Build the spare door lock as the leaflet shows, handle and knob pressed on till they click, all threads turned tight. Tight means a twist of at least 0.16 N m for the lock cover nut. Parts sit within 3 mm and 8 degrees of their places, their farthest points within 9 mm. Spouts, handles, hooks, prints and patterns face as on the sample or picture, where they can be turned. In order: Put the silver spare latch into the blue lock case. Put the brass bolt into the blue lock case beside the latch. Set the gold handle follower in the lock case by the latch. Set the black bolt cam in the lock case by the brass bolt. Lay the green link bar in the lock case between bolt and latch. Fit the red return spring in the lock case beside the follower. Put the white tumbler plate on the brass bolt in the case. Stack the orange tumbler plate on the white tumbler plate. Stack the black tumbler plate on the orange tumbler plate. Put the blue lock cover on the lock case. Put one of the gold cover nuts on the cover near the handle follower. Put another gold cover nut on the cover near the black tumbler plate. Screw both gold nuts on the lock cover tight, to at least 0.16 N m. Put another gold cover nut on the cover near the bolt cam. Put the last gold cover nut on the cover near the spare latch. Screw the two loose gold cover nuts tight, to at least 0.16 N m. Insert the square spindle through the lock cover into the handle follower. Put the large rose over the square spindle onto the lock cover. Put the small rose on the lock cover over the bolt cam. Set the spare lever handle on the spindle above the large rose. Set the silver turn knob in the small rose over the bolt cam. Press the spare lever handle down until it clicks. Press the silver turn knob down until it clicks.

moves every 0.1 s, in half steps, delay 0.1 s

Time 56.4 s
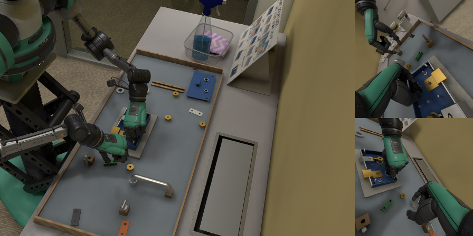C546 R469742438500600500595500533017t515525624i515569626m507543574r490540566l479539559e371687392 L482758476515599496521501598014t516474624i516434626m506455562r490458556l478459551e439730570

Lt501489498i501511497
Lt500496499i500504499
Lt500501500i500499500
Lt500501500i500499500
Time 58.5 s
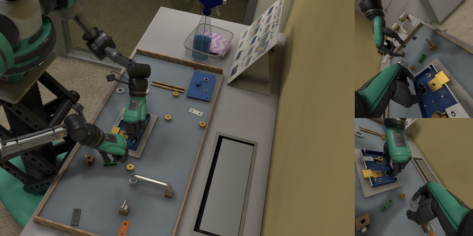C546 R469742438500600500595500533017t515525624i515569626m507543574r490540566l479539559e371687392 L482752476515599495521501598021t515479624i516428626m506457574r490460565l479461559e441729569

R499502504500490500500t500498500i500502499 L501490508501496502500
R496506508500476500500t500492500i500507499 L503480520501492502500
R494512513500458500500t500493500i500507500 L511472547501480504500e491506527
R491516516500444500500 L516468573502468506500e482508543
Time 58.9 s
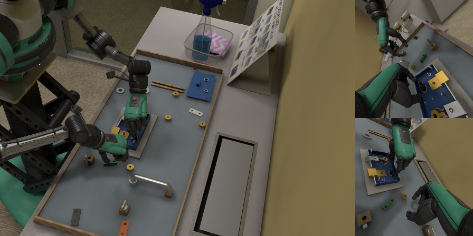C546 R468743439500600499590500543023t515520624i515573625m507543574r490540566l479539559e372687392 L483749479514599496517501599021t515479624i516428626m506457574r490460566l479461559e441729570

R492520520500434500500 L522470590501460508500
R490520521500430500500 L522474596501458508500
R490520521500430500500 L523480598501456508500
R490520519500430500500 L523482598501456508500
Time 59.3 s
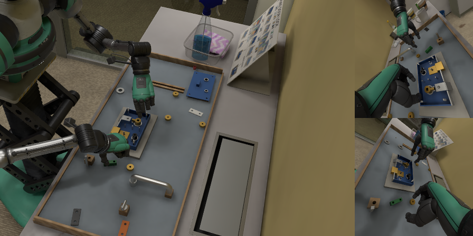C546 R466747443500600500560500580027t515517624i515576625m507543574r490540566l479539559e376691393 L487743498510600500488501599021t515479624i516428626m506457574r490460566l479461559e436730581

R490520521500430500500 L524484600501456508500
R490520521500430500500 L524486600501456508500e466502547
R492520518500434500500 L522490596500458506500
R493518515500442500500 L522494588500460506500
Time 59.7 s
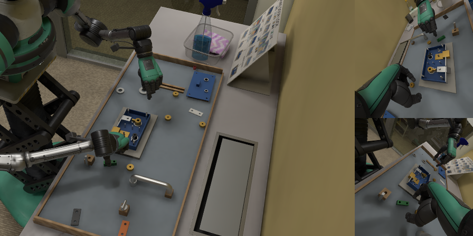C546 R464751447500600500521500598028t515517624i515576625m507543574r490540566l479539559e385697397 L491740517504600501461501592021t515479624i516428626m506457574r490460566l479461559e430730593

R494514513498454501500 L519500574498468505500
R495512510498466501500 L513506559499474504500
R496514506500480500500 L507512536501484502500
R498516501500492500500 L504514516
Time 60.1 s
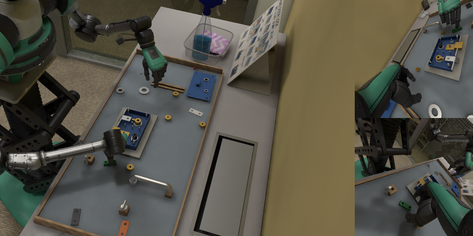C546 R463755450500600500484500599028t515517624i515576625m507543574r490540566l479539559e393701401 L495740534500600500438500579021t515479624i516428626m506457574r490460566l479461559e423730600

L501510504500498500500
R500504500
hold
hold
R501512502t500505500i500495500
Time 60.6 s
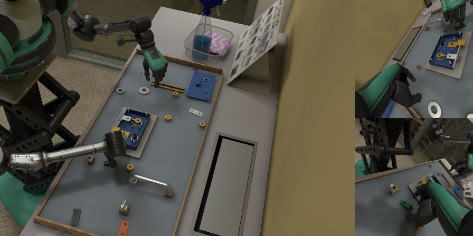C546 R463757450500600500482500598028t515517624i515576625m507543574r490540566l479539559e393702402 L495742535500600500437500578021t515479624i516428626m506457574r490460566l479461559e421730601

R503526501
R503530501t500505500i500495500
R500524500t500504500i500495500e503502501
R498514501t500504500i500495500
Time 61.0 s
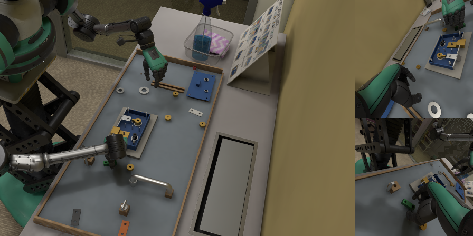C546 R463761450499600500482500598020t515522624i515571626m507543574r490540566l479539559e394703403 L495742535500600500437500578021t515479624i516428626m506457574r490460566l479461559e421730601

R500504500t500504500i500495500
Rt500504500i500495500
Rt500504500i500495500
Rt500504500i500494500
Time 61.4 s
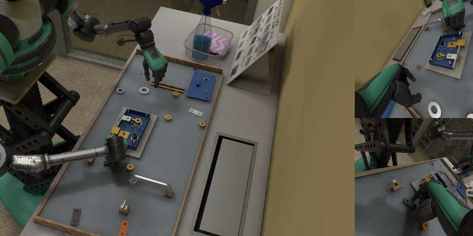C546 R463763450500600500482500598014t515526624i515566626m507543574r490540566l479539559e394703403 L495742535500600500437500578021t515479624i516428626m506457574r490460566l479461559e421730601

Rt499504500i500494500
Rt500504500i501494500
Rt500504500i501494500
Rt500505500i500496500
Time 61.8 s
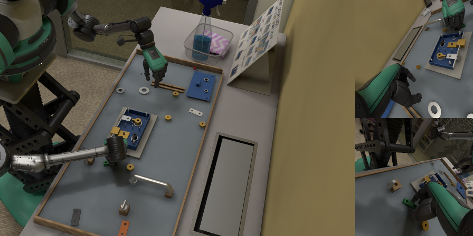C546 R463763450500600500482500598005t515531624i516559626m507543574r490540566l479539559e394703403 L495742535500600500437500578021t515479624i516428626m506457574r490460566l479461559e421730601

Rt500504499i500495498
Rt501508497i502491496m500500498r500500498l500500498
Rt501512496i502488495m500500497r500500497
Rm500500497l501500497
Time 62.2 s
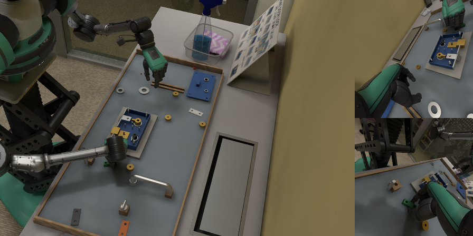C546 R463763450500600500482500598003t515532625i516557626m507543574r490540566l479539559e394703403 L495742535500600500437500578021t515479624i516428626m506457574r490460566l479461559e421730601

Rm500500497r500500497
R500496500m500500497r500500497l501501497 L501498502t500502500i500497500
R500482500m500500497r500500497 L510500511500496500500t500504500i500496500
R501462504500502500500 L522504526502492499500
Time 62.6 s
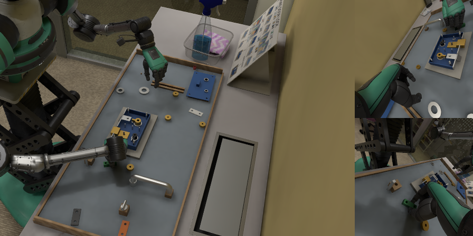C546 R463763450500600500482500598002t515533624i516556625m507544569r490540561l479539555e394703403 L495742535500600500437500578022t515479624i515427626m506457574r490460566l479461559e421730601

R509438524500510500500t502512496m500500497r500501497l500500498 L541508549503484497500
R516424550500518500500 L557512569504476494500
R524436578500526500500m500500497l500500498 L566514580506472493500
R532460599498532501500m500500497r499501498l500501499 L569514583507472495500e507494506
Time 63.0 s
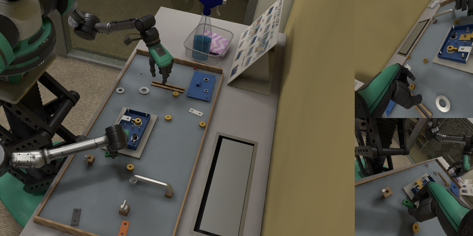C546 R465752455500600500489500599002t515533624i516556625m507544566r491541558l479540553e395701402 L503744544502600502429500570027t515482624i515424626m506457574r490460566l479461559e422729603

R535484608500536500500 L571512585507472495500e511494502
R535494608500536500500 L571512583506472493500
R529502598500534500500m500501499r500502499l500501499 L571514583508472493500
R527508584500528500500 L569514583509472495500
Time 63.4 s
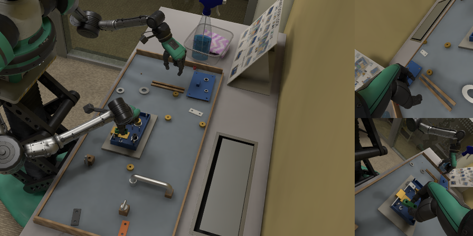C546 R471747473499600499510501599002t515533624i516556625m507544564r490542556l479541552e403704408 L516746560504600506417499556027t515482624i515424626m506457574r490460566l479461559e424728604

R517516558502520499500 L570514581507472495500
R511522534501512497500 L567516578507474495500
R505524513499506498500 L559516568508476497500
R501522504 L548516555508480497500
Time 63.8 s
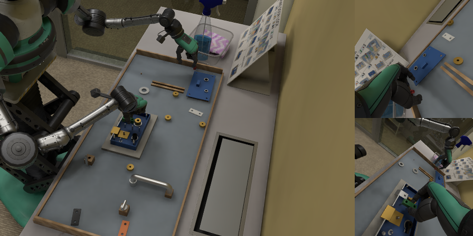C546 R477750489499600499529501596003t515533624i516556625m507545563r490543556l478542551e408708414 L533750579505599512407500537027t515482624i515424626m506457574r490460566l479461559e430725604

R498514501e499498498 L533518537505486496500
L518520521503492497500
L508522510
L503520501
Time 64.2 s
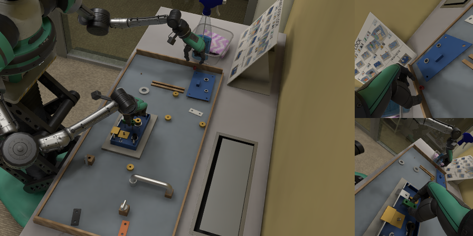C546 R477753490499600499529501596003t515533624i516556625m507545563r490543556l478542551e409708415 L540754588504599516404500526027t515482624i515424626m506457574r490460566l479461559e434724603

L500512500
hold
hold
hold
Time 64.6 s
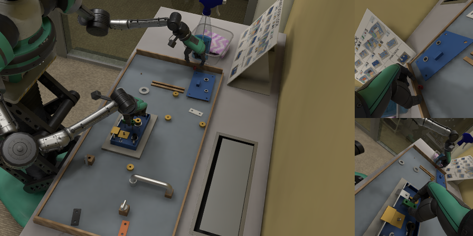C546 R477753490499600499529501596003t515533624i516556625m507545563r490543556l478542551e408708415 L540757589505599517403500526027t515482624i515424626m506457574r490460566l479461559e433724602

hold
R501500497501500504500
R501502496502498506500
R501504496
R500504500
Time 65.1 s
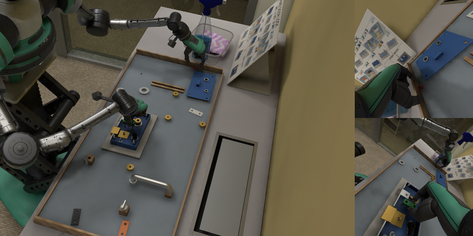C546 R477753489497600500529501596003t515533624i516556625m507545563r490543556l478542551e409708415 L540757589505599517403500526027t515482624i515424626m506457574r490460566l479461559e433724602

R501504502
R501504502
R500508500
R499510498
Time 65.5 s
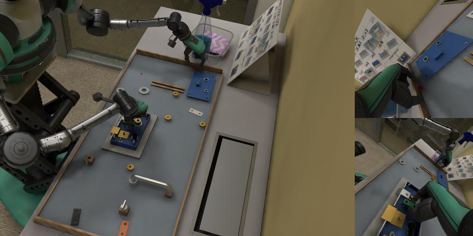C546 R477754490497600500528501596003t515533624i516556625m507545563r490543556l478542551e409708415 L540757589505599517403500526027t515482624i515424626m506457574r490460566l479461559e433724602

R497512499
R497512499
R500512500
R500510500
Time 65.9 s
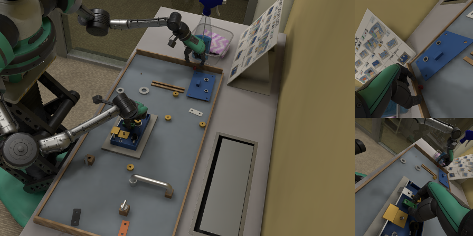C546 R476757489497600500528501596003t515533624i516556625m507545563r490543556l478542551e408709416 L540757589505599517403500526027t515482624i515424626m506457574r490460566l479461559e433724602

hold
hold
hold
Rt501506499i501494499
Rt499500500i500499500
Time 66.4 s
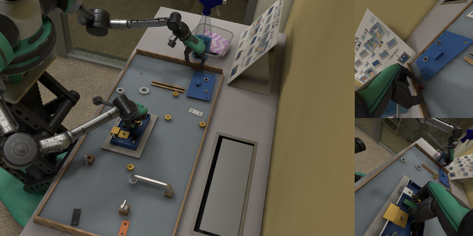C546 R477758489497600500528501596003t515533624i516556625m507545563r490543556l478542551e408710416 L540757589505599517403500526027t515482624i515424626m506457574r490460566l479461559e433724602

Rt500499500i500501500
Rt500498499i500501499
Ri500502499
Rt500498500i499503500
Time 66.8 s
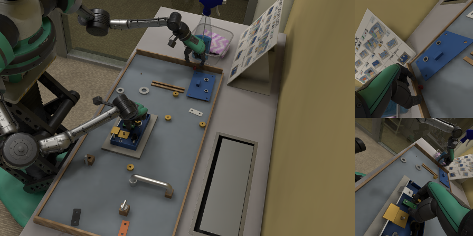C546 R477758489497600500528501596005t515531624i516558626m507545563r490543556l478542551e408710416 L540757589505599517403500526027t515482624i515424626m506457574r490460566l479461559e433724602

Rt500497500
R500500500t500499501i499504500m500499504r500498504l500499503
hold
Ri500503500m499499508r500498507l501498506
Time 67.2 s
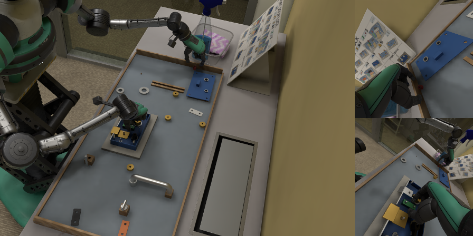C546 R477758489497600500528501596009t515529624i515561626m507545563r490543556l478542551e408710416 L540757589505599517403500526027t515482624i515424626m506457574r490460566l479461559e433724602

R500492500
R500478500m500501504r500500504l500500503
R500468500m500500502r500500502l500500502
R500470500m500500502r500500502l500500502
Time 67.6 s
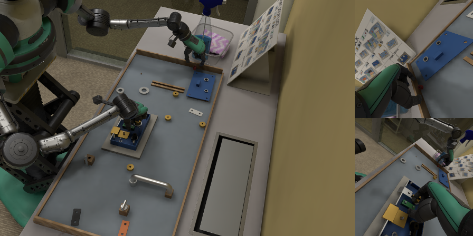C546 R477756489497600500528501596010t515529625i515564626m506544571r490541564l479540557e408709416 L540757589505599517403500526027t515482624i515424626m506457574r490460566l479461559e433724602

R500480500m500500502
Rm500500502
hold
hold
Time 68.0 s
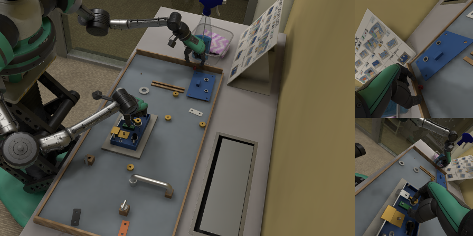C546 R477752489497600500528501596010t515529625i515564626m506544574r490541565l478540559e409708415 L540757589505599517403500526027t515482624i515424626m506457574r490460566l479461559e433724602

L502508499t500494500i500506500
L503516501
L503522503i500506500
L503524503t500496500i500506500
